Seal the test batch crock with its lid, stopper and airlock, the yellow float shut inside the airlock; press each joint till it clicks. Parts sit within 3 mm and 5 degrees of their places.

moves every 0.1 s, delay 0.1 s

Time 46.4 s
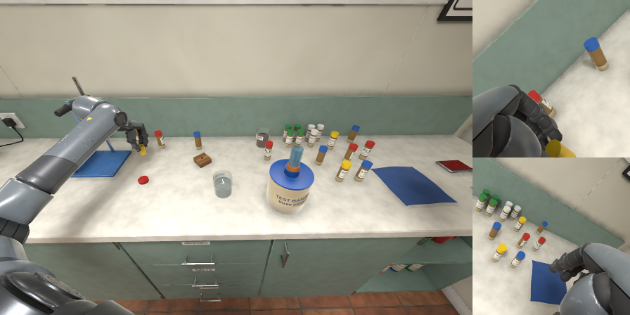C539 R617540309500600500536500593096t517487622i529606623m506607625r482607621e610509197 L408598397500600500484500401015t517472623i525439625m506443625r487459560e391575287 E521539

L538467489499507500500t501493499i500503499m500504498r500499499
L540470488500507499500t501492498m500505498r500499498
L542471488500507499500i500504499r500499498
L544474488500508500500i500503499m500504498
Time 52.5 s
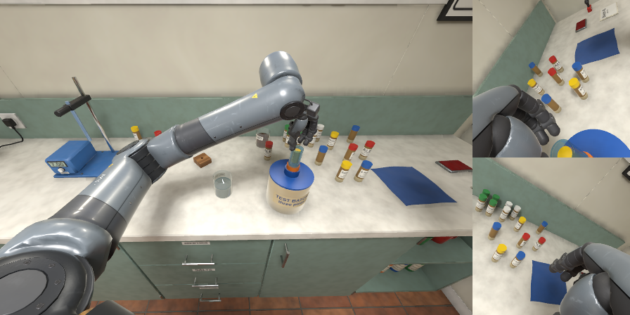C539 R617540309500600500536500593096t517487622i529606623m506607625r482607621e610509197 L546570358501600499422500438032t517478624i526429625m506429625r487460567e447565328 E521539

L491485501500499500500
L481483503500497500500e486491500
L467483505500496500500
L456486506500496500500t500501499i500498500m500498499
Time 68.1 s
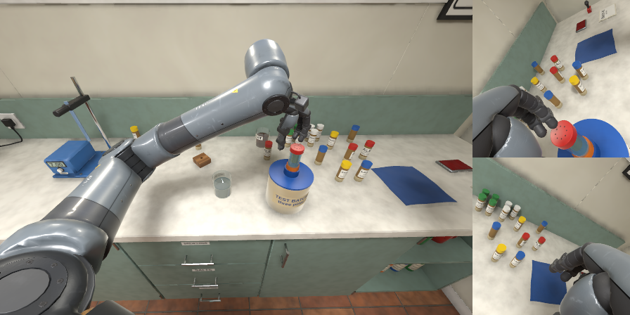C539 R617540309500600500536500593096t517487622i529606623m506607625r482607621e609509197 L536563353500600500422500438059t516490624i527416625m506414626r487460567e440564327 E521539

L457488498
R498500501 L457495500m500500499
L464498501
L476499500
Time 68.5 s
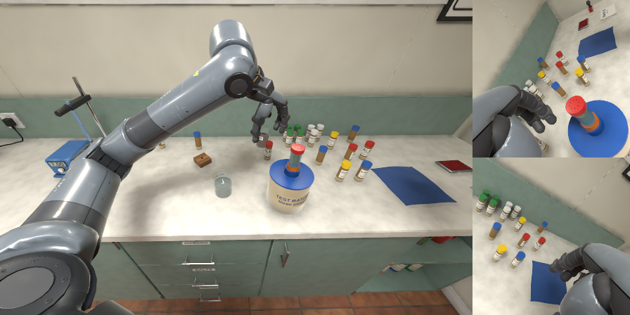C539 R617540309500600500536500593096t517487622i529606623m506607625r482607621e610508197 L520558353501600500422501438070t516497624i527410625m506410625r487460567e429562325 E521539

L487499499
R502501498 L495499499
R501501499
hold
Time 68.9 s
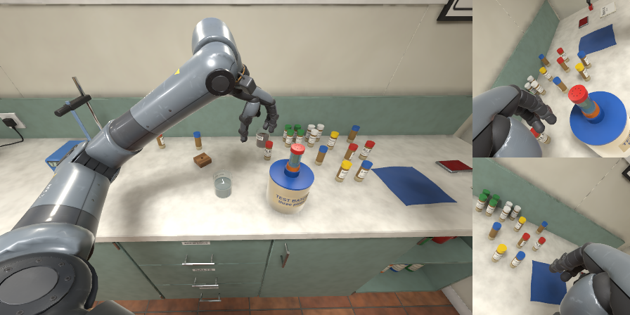C539 R617540309500600500536500593096t517487622i529606623m506607625r482607621e610509197 L514557353500600500422500438070t516497624i527410625m506410624r487460567e423562322 E521539

hold
hold
hold
hold
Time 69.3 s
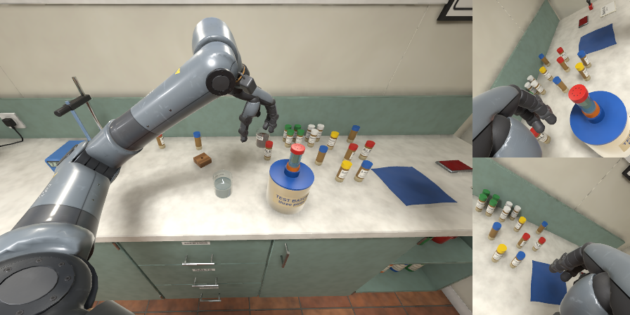C539 R617540309500600500536500593096t517487622i529606623m506607625r482607621e610509197 L514557353500600500422500438070t516497624i527410625m506410624r487460567e423562322 E521539

hold
hold
hold
hold
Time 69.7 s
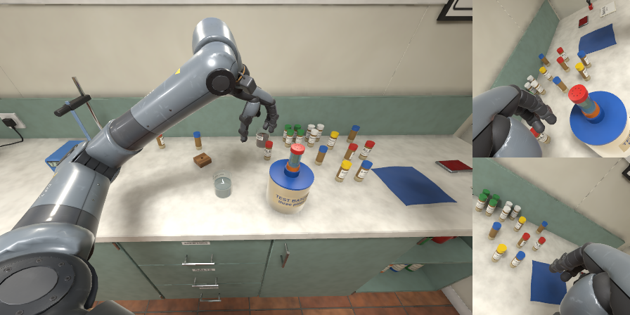C539 R617540309500600500536500593096t517487622i529606623m506607625r482607621e610509197 L514558353500600500422500438070t516497624i527410625m506410624r487460567e423562322 E521539

hold
hold
hold
hold
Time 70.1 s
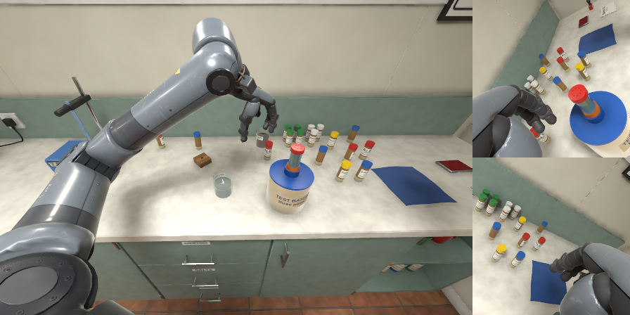C539 R617540309500600500536500593096t517487622i529606623m506607625r482607621e610509197 L514558353500600500422500438070t516497624i527410625m506410624r487460567e423562322 E521539

done
